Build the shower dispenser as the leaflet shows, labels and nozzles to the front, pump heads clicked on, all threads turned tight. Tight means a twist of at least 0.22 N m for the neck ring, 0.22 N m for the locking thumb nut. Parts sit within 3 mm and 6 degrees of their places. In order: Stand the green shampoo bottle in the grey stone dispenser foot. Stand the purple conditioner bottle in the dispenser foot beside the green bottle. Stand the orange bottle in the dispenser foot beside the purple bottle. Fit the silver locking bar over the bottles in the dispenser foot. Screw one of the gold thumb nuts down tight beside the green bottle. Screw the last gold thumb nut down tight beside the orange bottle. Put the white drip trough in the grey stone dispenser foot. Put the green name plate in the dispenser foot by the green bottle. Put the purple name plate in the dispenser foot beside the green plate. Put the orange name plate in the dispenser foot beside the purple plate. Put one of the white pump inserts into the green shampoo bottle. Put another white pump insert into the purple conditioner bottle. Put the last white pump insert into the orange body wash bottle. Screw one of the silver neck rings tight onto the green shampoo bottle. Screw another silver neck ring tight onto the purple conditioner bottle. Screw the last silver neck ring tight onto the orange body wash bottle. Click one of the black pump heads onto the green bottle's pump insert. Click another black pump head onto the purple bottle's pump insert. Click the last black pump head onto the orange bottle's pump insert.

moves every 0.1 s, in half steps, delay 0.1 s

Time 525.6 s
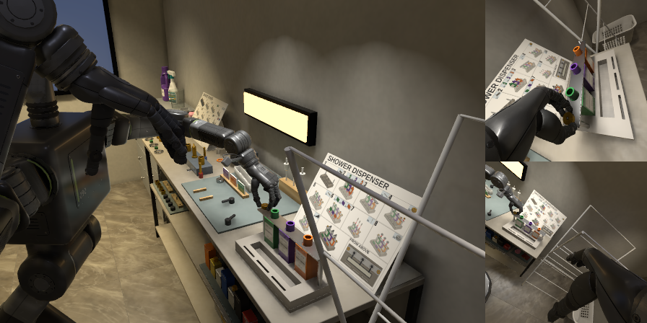C522 R461548369500600500590500544096t515488623i521606624m504606625r487607622l472604602e418565325 L514646514501600500413501550023t519471624i525433626m505434625r490457556l478458551e433593577

Lt497505500m501494500r500502506l501502505
Lm501497500r500501504l501502504
Lt498501500r500501507l501501506
Lm500501500
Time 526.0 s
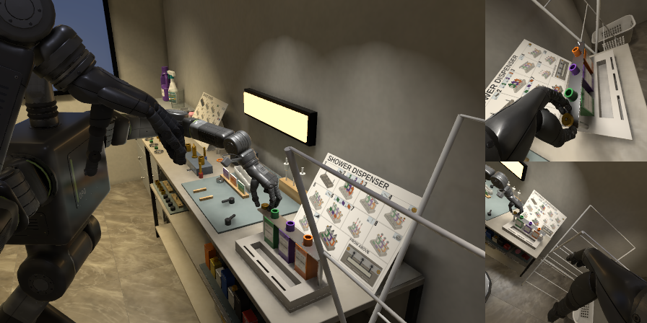C522 R461548369500600500590500544096t515488623i521606624m504606625r487607622l472604602e418565325 L514647514501600500413501550032t516476624i524430626m506429625r490459561l479460556e433593577

Lm500501500r500501504l500500504
Lr500500502
hold
hold
L498486501
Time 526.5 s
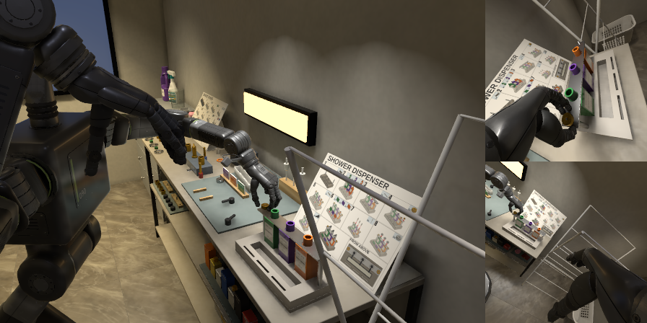C522 R461548369500600500590500544096t515488623i521606624m504606625r487607622l472604602e418565325 L514647514501600500413501550031t515476624i524430626m506430625r490460566l478460560e433593577

L497466503
L500462516500490500500t500501500m500499500
L505476538500478502500
L507488553500472500500i499499499m500499500
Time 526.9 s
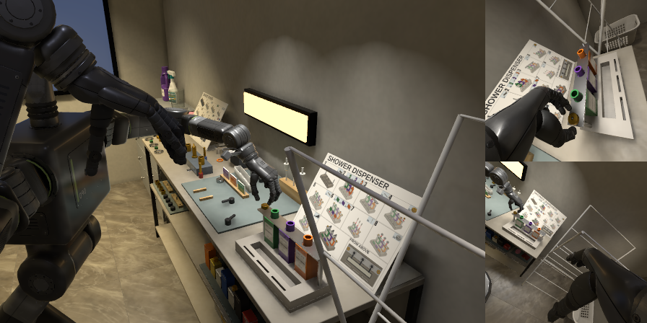C522 R461548369500600500590500544096t515488623i521606624m504606625r487607622l472604602e418565325 L514641518500600500410500543032t515477624i524430626m506429625r490460566l478460560e432590579

L506494559500470500500
L505498553500472500500t500501500i500498500m500499500
L505500545500476500500
L503500528500484500500
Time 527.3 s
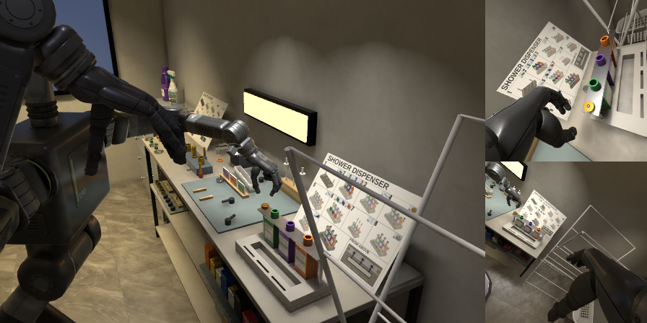C522 R461548370500600500590500544096t515488623i521606624m504606625r487607622l472604602e418565325 L516640529500600500403500524035t515478624i524428625m506428625r490460566l478460560e428590581

hold
L500498502
hold
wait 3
L499498498e502492500
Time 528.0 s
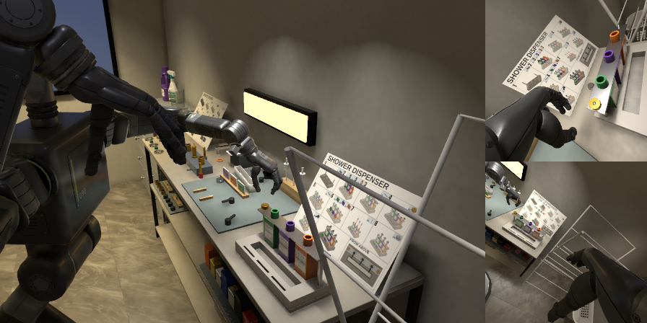C522 R461548369500600500590500544096t515488623i521606624m504606625r487607622l472604602e418565325 L516640531500600500402500521035t515478624i524428626m506428625r490460566l478460560e428590582

hold
hold
hold
B500501500
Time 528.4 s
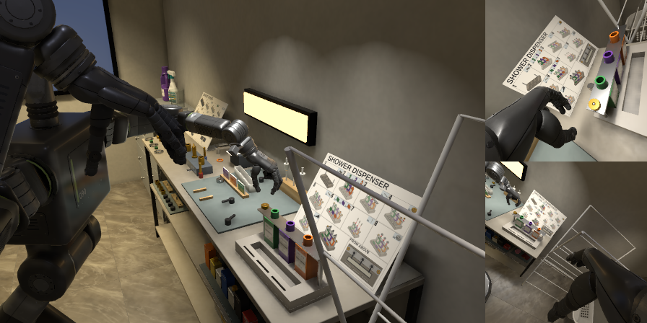C522 R461548369500600500590500544096t515488623i521606624m504606625r487607622l472604602e418565325 L516640530500600500402500521035t515478624i524428626m506428625r490460566l478460560e428589582

B502508501
B505520504
B507533507
B509544509
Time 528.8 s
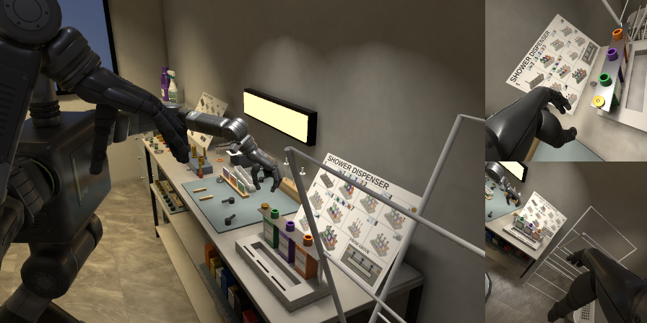C522 R464548376500600501589499545096t515488623i521606624m504606625r487607622l472604602e421565334 L517640538500600500402500520035t515478624i524428626m506428625r490460566l478460560e428589590

B511552510
B513557510
B513557511
B512553510
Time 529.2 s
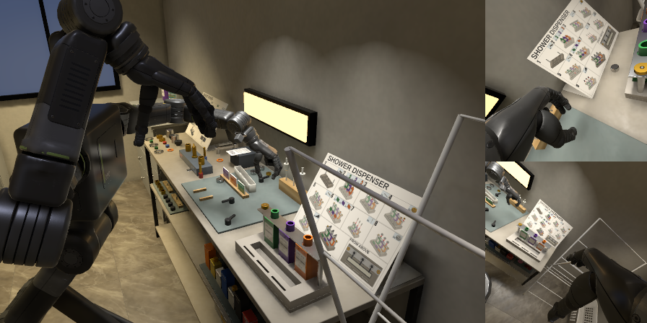C522 R472547406500600500588500548096t515488623i521606624m504606625r487607622l472604602e430565359 L519641569500600499401500517035t515478624i524428626m506428625r490460566l478460560e429589615

B510547509
B508538507
B505526506
B503512503
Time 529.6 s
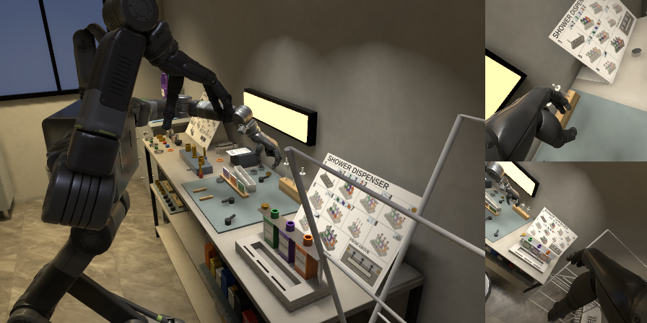C522 R477547426500600499587500550096t515488623i521606624m504606625r487607622l472604602e436565377 L521641589500600499401500515035t515478624i524428626m506428625r490460566l478460560e429589633

hold
hold
hold
hold
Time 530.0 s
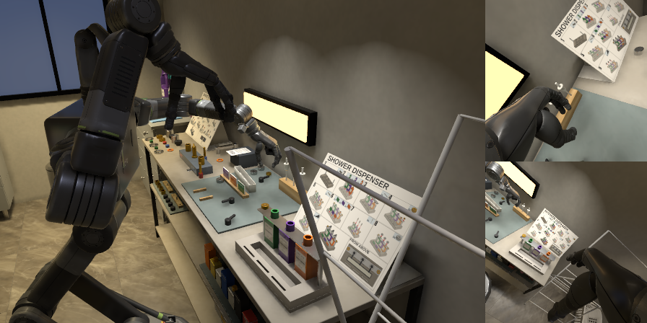C522 R477548423500600501587500550096t515488623i521606624m504606625r487607622l472604602e436565378 L521640588500600500401500515035t515478624i524428626m506428625r490460566l478460560e430589634

hold
hold
hold
hold
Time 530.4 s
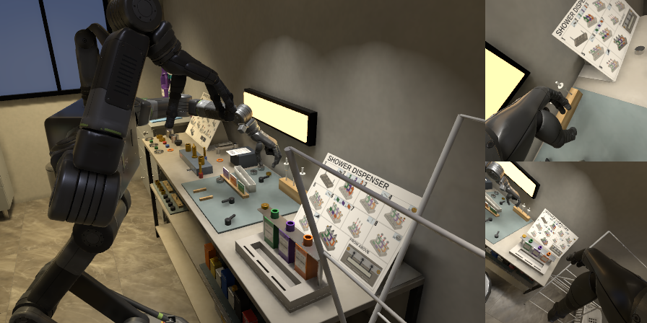C522 R477548425500600500587500550096t515488623i521606624m504606625r487607622l472604602e436565378 L521640589500600500401500514035t515478624i524428626m506428625r490460566l478460560e429589634

L500506519500490500500
L501516540500478500500
L502524558500468500500
L505526563500466500500
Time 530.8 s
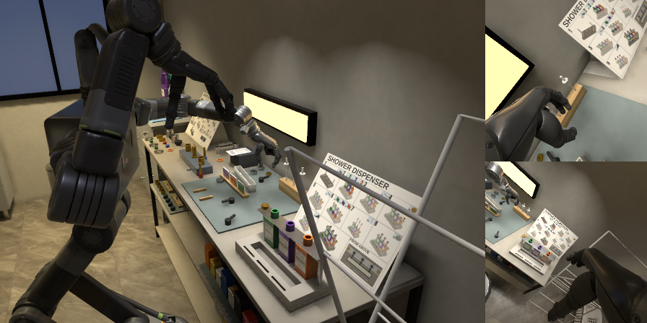C522 R477548425500600500587500550096t515488623i521606624m504606625r487607622l472604602e436565378 L521643596500600500400500501035t515478624i524428626m506428625r490460566l478460560e428590635

L504526566500464500500
L504526564500464500500
L504526564500464500500
L504528564500466500500
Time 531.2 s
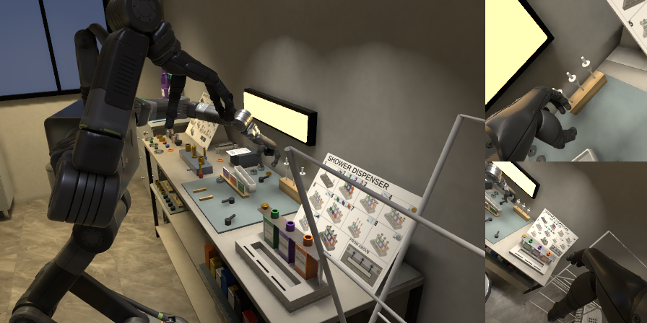C522 R477548425500600500587500550096t515488623i521606624m504606625r487607622l472604602e436565378 L522650610500600499403500474035t515478624i524428626m506428625r490460566l478460560e426591635

L504528564502466501500
L504528564502464501500
L505526563501464498500e508504496
L504526564501464498500
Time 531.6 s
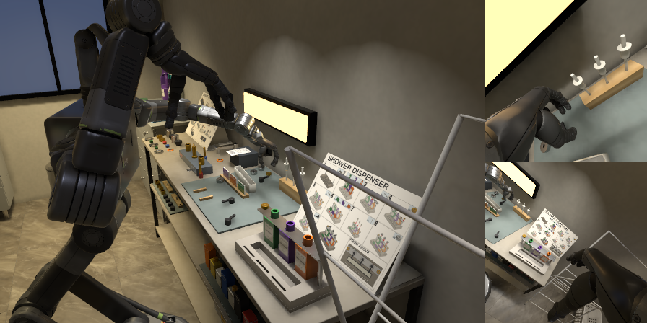C522 R477548425500600500587500550096t515488623i521606624m504606625r487607622l472604602e436565378 L523656624500600499413500450035t515478624i524428626m506428625r490460566l478460560e427593635

L505524563502466501500
L504526564502464501500
L504528564500464500500
L504528564500464500500
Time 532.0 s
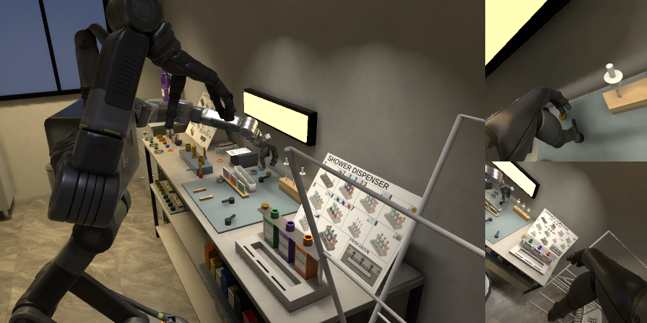C522 R477548425500600500587500550096t515488623i521606624m504606625r487607622l472604602e436565378 L524662638500600499429500429035t515478624i524428626m506428625r490460566l478460560e430596632

L504526564500464500500
L503526562503466499500
L502528551503472499500
L501528534502480501500
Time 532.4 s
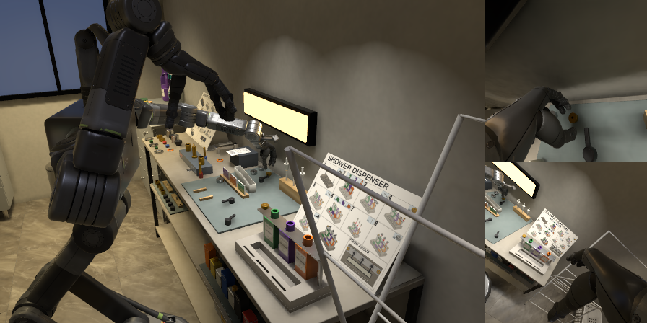C522 R477548425500600500587500550096t515488623i521606624m504606625r487607622l472604602e436565378 L525668651500600500448500414035t515478624i524428626m506428625r490460566l478460560e435599628

L501516517500490500500
hold
L497498501
hold
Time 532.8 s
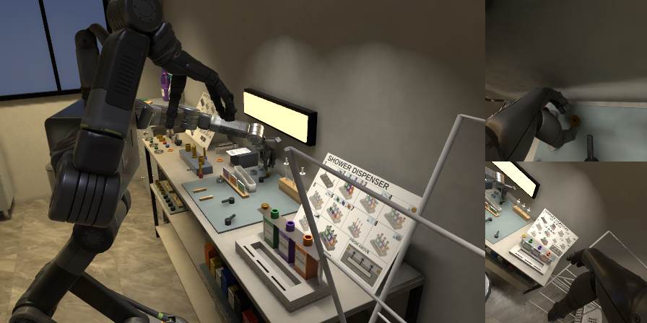C522 R477548425500600500587500550096t515488623i521606624m504606625r487607622l472604602e436565378 L525671653500600500452500412035t515478624i524428626m506428625r490460566l478460560e437601627

hold
hold
L500514500
L500530500
L498536499e510510489
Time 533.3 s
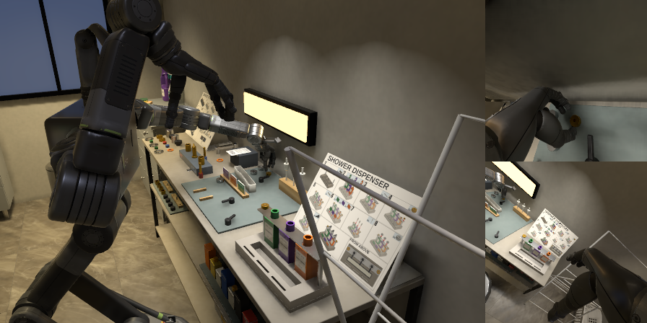C522 R477548425500600500587500550096t515488623i521606624m504606625r487607622l472604602e436565378 L525673653500600500452500412035t515478624i524428626m506428625r490460566l478460560e438602626

L500530500
L500516500
hold
hold
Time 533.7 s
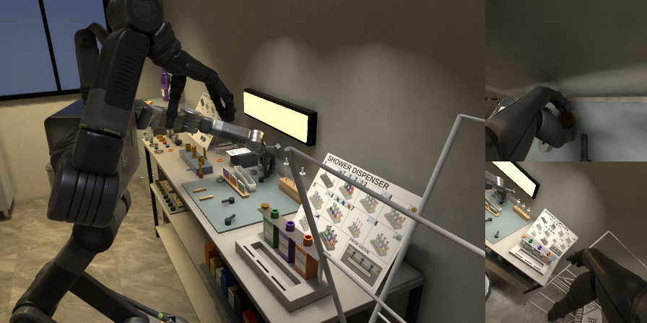C522 R477548425500600500587500550096t515488623i521606624m504606625r487607622l472604602e436565378 L525679653500600500452500412035t515478624i524428626m506428625r490460566l478460560e439603624

Lt500498500i500504500m500503500
Lt500495500i500506500m500505500
Li500506500m500505500
Lt500496500i500506500m500505500
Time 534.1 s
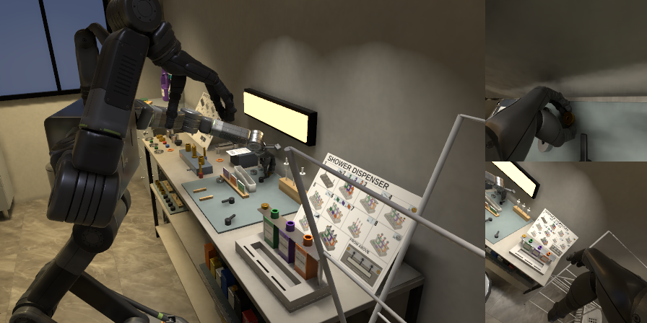C522 R477548425500600500587500550096t515488623i521606624m504606625r487607622l472604602e436565378 L525679653500600500452500412026t515474624i524433626m506433625r490460566l478460560e439603624

Lt500497500m500505500
Lt500497500
Lt500495499i499504499m500502499
Lt501482495i498510497m500507497r500500498l501500498
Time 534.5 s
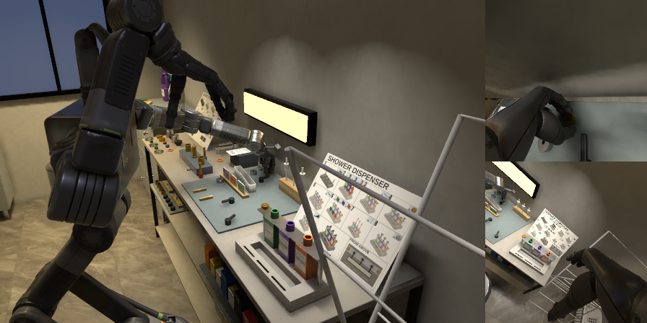C522 R477548425500600500587500550096t515488623i521606624m504606625r487607622l472604602e436565378 L525678653500600500452500412021t515472624i524436626m506436625r490460566l478460560e439603624

L498496499t503472489i497515494m499512494r500500497
L498484499t503475491i498514495r500500497l501500497
L498472499t502480493i498513496m500510496r500500497
L500468500t501486496i499511497m501507498r500500497l500500498
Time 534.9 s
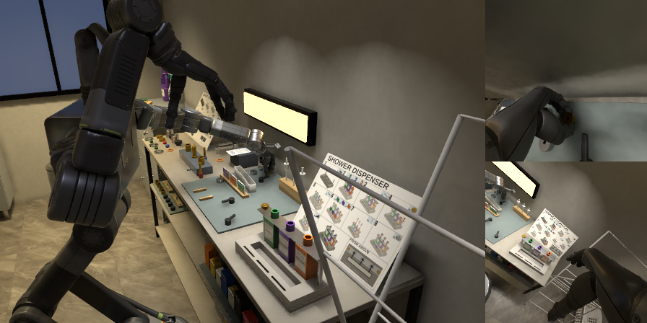C522 R477548425500600500587500550096t515488623i521606624m504606625r487607622l472604602e436565378 L525676653500600500452500412018t515470624i524437625m506438624r490460562l479460557e438602625

L500470500t501487496i499510497m500506498r500500497l500500498
L499480497t501488496m500506498r500500497l500500498
L498492499t501489497i499508498m500505498l500499498
Lt502490498m500504499r500499497l500499498
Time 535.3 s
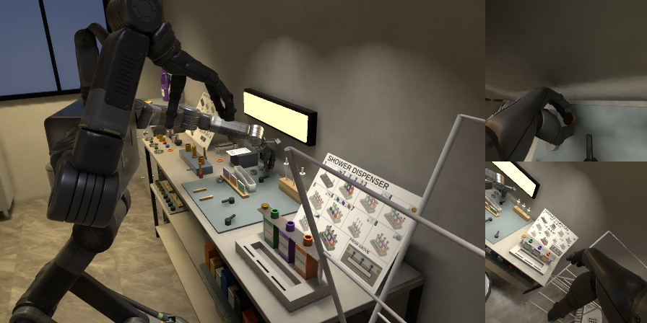C522 R477548425500600500587500550096t515488623i521606624m504606625r487607622l472604602e436565378 L525672653500600500452500412019t515471624i524437625m506437625r490460559l479460554e437601627

Li498507498l500499498
L497496495l500499498
L494488479502502501500r499499499
L488478458t501490498i499506499m500503499
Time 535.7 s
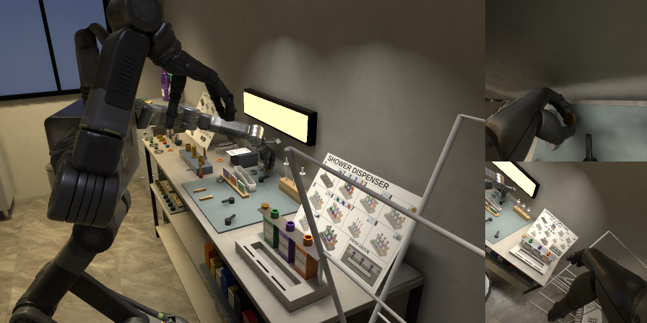C522 R477548425500600500587500550096t515488623i521606624m504606625r487607622l472604602e436565378 L525672651500600500452500412019t515472624i524437626m506438625r490459557l478459551e437600627

L484468434501504498500t501491498r499498499
L479460417499506497500i499506498
L477458410498506499500e484480516
L477458408500506500500
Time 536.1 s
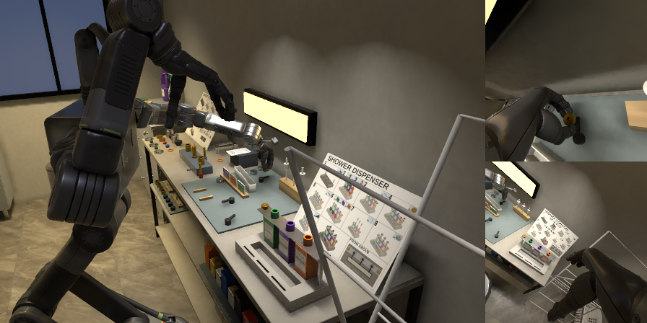C522 R477548425500600500587500550096t515488623i521606624m504606625r487607622l472604602e436565378 L521664635501600500449501414019t515472624i524437626m506437625r490457556l478458551e432597631

L478458407500506500500
L478456407498506499500
L478456407498506499500
L477458408500508500500
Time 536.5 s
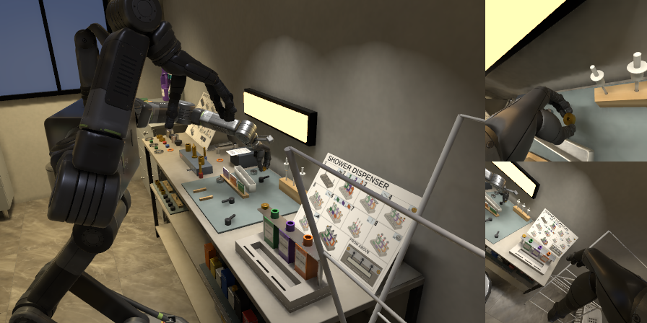C522 R477548425500600500587500550096t515488623i521606624m504606625r487607622l472604602e436565378 L517655616502600500445502416019t515472624i524437626m506437625r490457556l478458551e432596631

L479458409500508500500t501490497e520494490
L480460413497506501500e523492488
L483468431497504501500e523494487
L488478452t501489497i499507498m500504498
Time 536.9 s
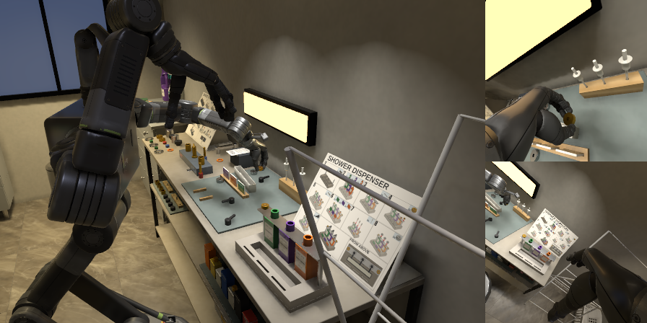C522 R477548425500600500587500550096t515488623i521606624m504606625r487607622l472604602e436565378 L512648598503600500442502419019t515471624i524437626m506437625r490457556l478458551e436595629

L494488475500502500500
Lt501491498m500503499
Lt501490498
hold
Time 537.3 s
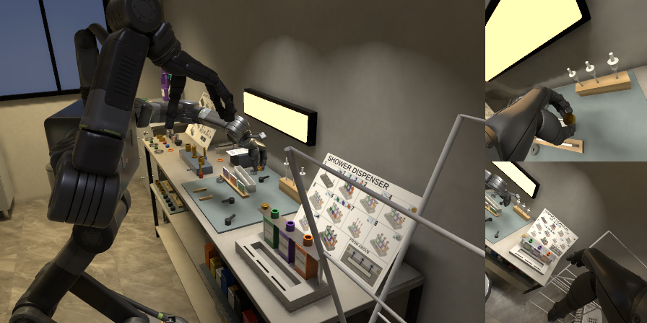C522 R477548425500600500587500550096t515488623i521606624m504606625r487607622l472604602e436565378 L512646595503600500441502419019t515471624i524437626m506437625r490457556l478458551e437595629

hold
hold
Lt501491498i499506499 B501498497
L498498499t501492498 B505494487
B510487472
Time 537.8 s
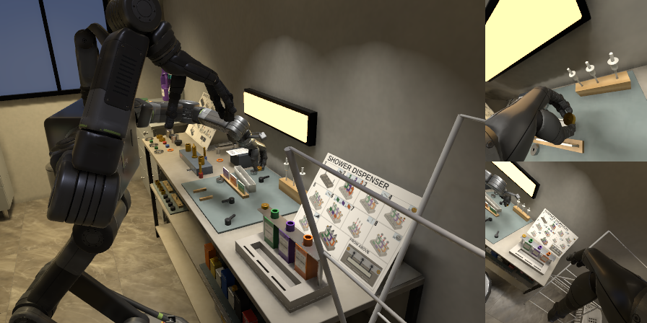C522 R477547424500600500587500549096t515488623i521606624m504606625r487607622l472604602e435565376 L513646594503600500440501420020t515471624i524437626m506437625r490457556l478458551e440595627

Lt501493498i499505498m500503499 B514479458
Lm500502499r500500501 B518473447
Lt500494498l500500501 B521469438
Lt501492498 B524465431
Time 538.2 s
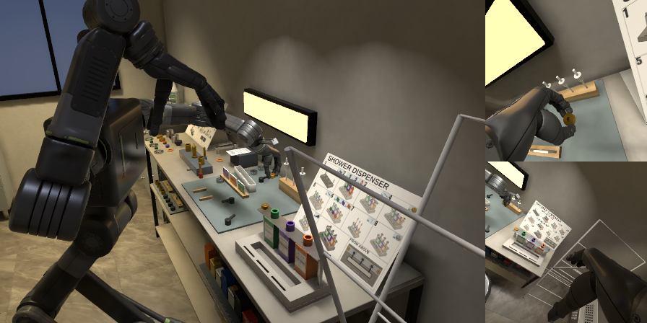C522 R472548403500600500593500537096t515488623i521606624m504606625r487607622l472604602e422565360 L531646567503600499430501429020t515472624i524437626m507437625r490457556l478458551e466595607

Lt501489498i499506499m499504499 B524463428
Lt501487497i499507498m499505498r500500499l501500499 B524464429
Li499508498 B523465432
Lt501489497m500504498 B521468437
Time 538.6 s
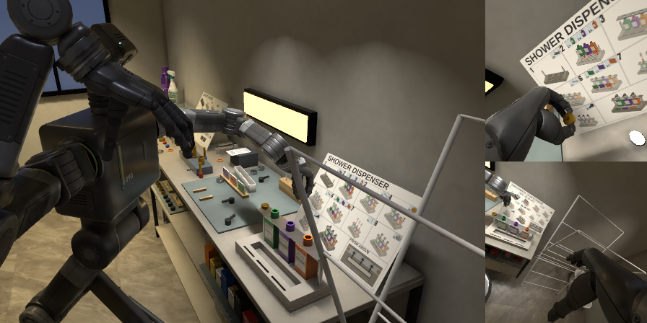C522 R459548372500600500599500516096t515488623i521606624m504606625r487607622l472604602e401565341 L552646519502600499416501445019t515471624i524437626m506437625r490457557l478458551e497595573

Lt501491498i499507498m500503499 B517473446
B514479458
L499498506t501492498i499506498 B510486472
Lm500502499 B505494486
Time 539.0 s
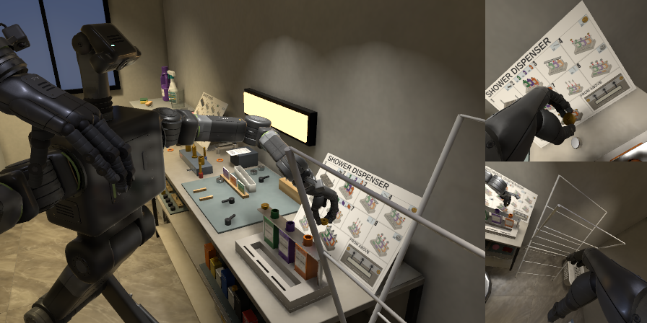C522 R445548352500600501600500501096t515488623i521606624m504606625r487607622l472604602e386565332 L559646484502600499409502459019t515471624i524437626m506437625r490457556l478458551e511595549

Lt501492498
Li499505499
hold
hold
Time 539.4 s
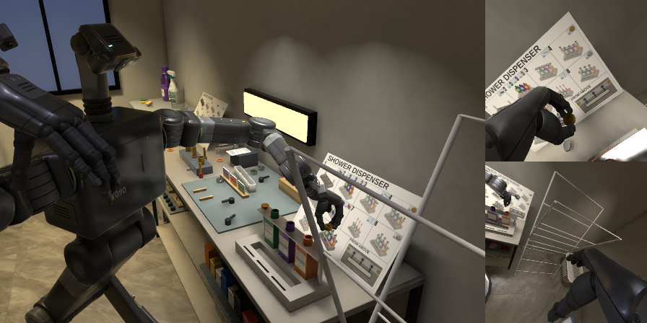C522 R444547353500600500600500500096t515488623i521606624m504606625r487607622l472604602e386565332 L560646482502600498408501460020t515471624i524437626m506437625r490457556l478458551e512595548

hold
hold
hold
hold
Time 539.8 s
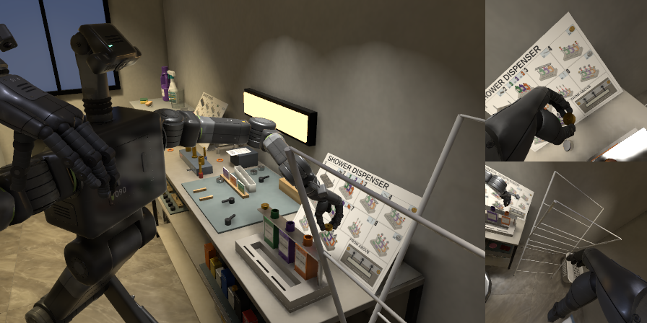C522 R444548352500600500600500500096t515488623i521606624m504606625r487607622l472604602e386565332 L560646481502600499408502460020t515471624i524437626m506437625r490457556l478458551e512595548

L491494479500502500500
L482488455500504500500
L474480428498506500500
L469478413498508500500
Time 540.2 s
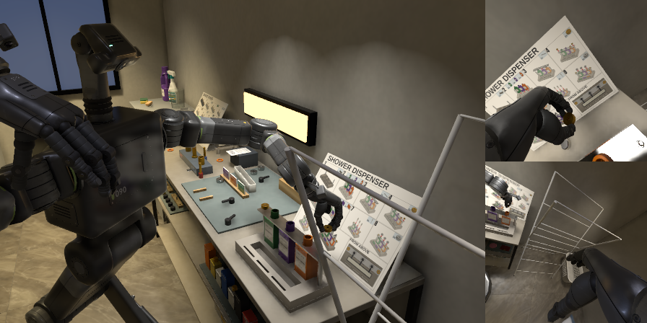C522 R444548352500600500600500500096t515488623i521606624m504606625r487607622l472604602e386565332 L558645475502600498408501462020t515471624i524437626m506437625r490457556l478458551e515596542

L467478405500508498500e525500423
L468478409500508498500
L475488430498506500500
L482502455498504500500
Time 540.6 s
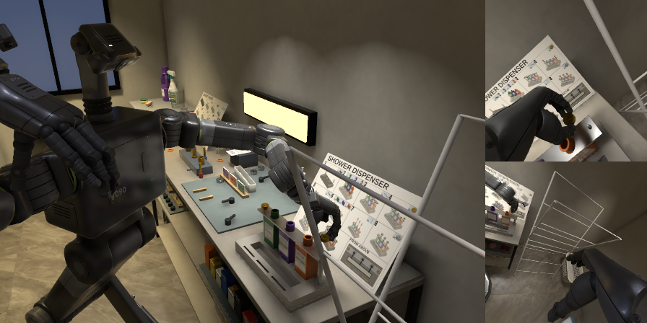C522 R444548352500600500600500500096t515488623i521606624m504606625r487607622l472604602e385565332 L551641455503600497406502467020t515471624i524437626m506437625r490457556l478458551e519596526

L492504479
L497500495
hold
hold
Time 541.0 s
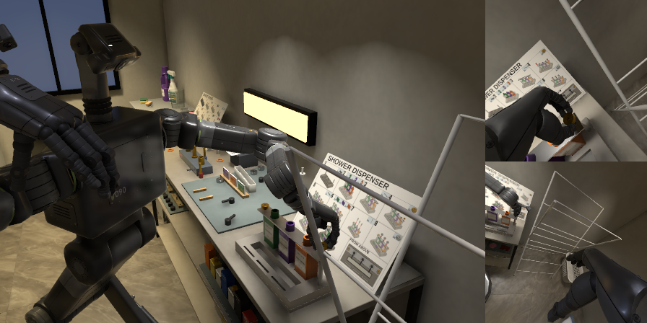C522 R444548352500600500600500500096t515488623i521606624m504606625r487607622l472604602e385565332 L549641451503600497405502468020t515471624i524437626m506437625r490457556l478458551e519597524

hold
hold
L499498504
L499498506
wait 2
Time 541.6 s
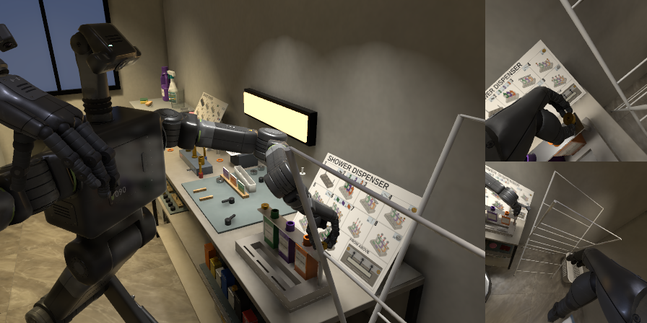C522 R444548352500600500600500500096t515488623i521606624m504606625r487607622l472604602e385565332 L549641451503600497405502468020t515471624i524437626m506437625r490457556l478458551e519597524

hold
L498504502
L498508502
L498512502
L498512502
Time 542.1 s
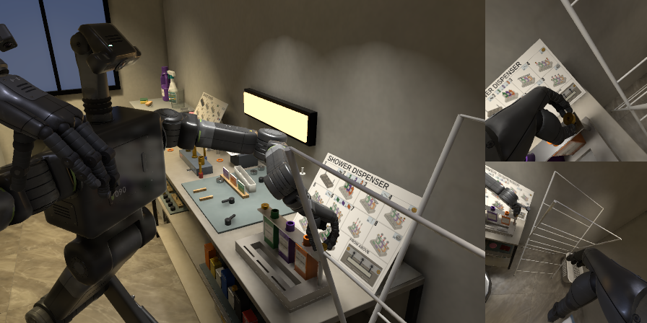C522 R444548352500600500600500500096t515488623i521606624m504606625r487607622l472604602e385565332 L549643451503600497405501468020t515471624i524437626m506437625r490457556l478458551e519598524

L498514502
L500512502t500492498i499507498
L500508502
hold
